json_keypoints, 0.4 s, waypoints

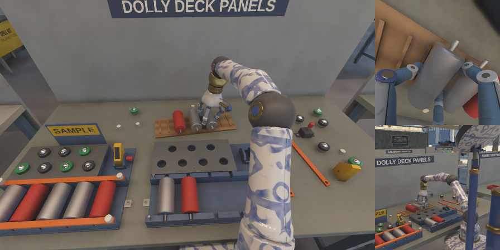R 626 28 885, -2 14 -99, -11 98 14, 59, tips 0 -37 147, 32 21 147, -32 21 147. Base. Camera 23 147 1418, 73 -3 -69, -5 -100 0
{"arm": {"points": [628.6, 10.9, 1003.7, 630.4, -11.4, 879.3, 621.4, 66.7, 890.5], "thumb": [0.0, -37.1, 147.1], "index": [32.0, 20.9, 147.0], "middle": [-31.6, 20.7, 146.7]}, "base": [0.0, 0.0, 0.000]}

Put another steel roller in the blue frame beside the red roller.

{"arm": {"points": [628.6, 11.2, 1006.8, 629.6, -4.1, 883.5, 622.3, 59.8, 892.6], "thumb": [0.0, -20.0, 142.1], "index": [27.3, 9.4, 145.0], "middle": [-27.1, 9.7, 144.8]}, "base": [-0.1, 0.0, 0.000]}
